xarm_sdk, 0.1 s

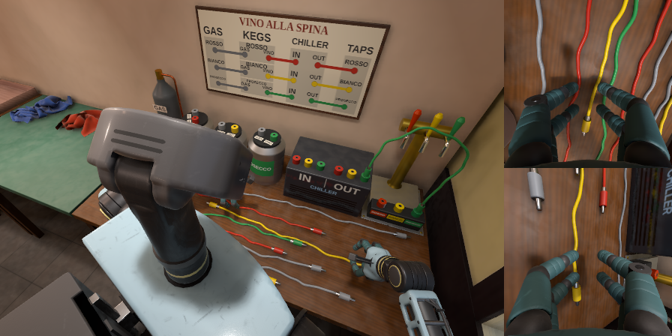R 476 -186 67, 41 45 -79, 76 31 57, 25, tips 19 -20 131, 19 21 131, -19 21 131, -19 -21 131. L 383 258 60, 3 -12 -99, -87 -49 4, 25, tips 19 21 131, 19 -21 131, -19 -21 131, -19 20 131. Base. Camera -13 -181 806, 53 47 -70, 66 -75 -1
right.set_servo_cartesian([476.4, -185.7, 67.1, 144.5, -12.4, 120.8])
right.set_gripper_position(192)
right.move_thumb(18.7, -20.4, 131.3)
right.move_index(18.6, 21.0, 131.2)
right.move_middle(-18.6, 20.8, 131.2)
right.move_ring(-18.6, -21.2, 131.4)
left.set_servo_cartesian([382.8, 258.3, 59.5, 177.8, -7.0, -60.6])
left.set_gripper_position(193)
left.move_thumb(18.6, 20.6, 131.2)
left.move_index(18.6, -21.0, 131.0)
left.move_middle(-18.6, -21.1, 130.9)
left.move_ring(-18.6, 20.5, 131.1)
base.move(0.0, 0.0, 0.0)

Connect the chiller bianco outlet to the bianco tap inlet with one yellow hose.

right.set_servo_cartesian([491.0, -206.6, 64.9, 163.7, -5.8, 116.2])
right.set_gripper_position(195)
right.move_thumb(18.7, -20.2, 131.3)
right.move_index(18.6, 21.5, 131.4)
right.move_middle(-18.6, 21.4, 131.6)
right.move_ring(-18.6, -20.2, 131.4)
left.set_servo_cartesian([366.5, 288.2, 60.0, 178.7, -2.8, -66.7])
left.move_thumb(18.6, 21.2, 130.6)
left.move_index(18.6, -21.3, 131.2)
left.move_middle(-18.6, -20.9, 130.8)
left.move_ring(-18.6, 21.2, 131.0)
base.move(-0.1, 0.1, 0.0)
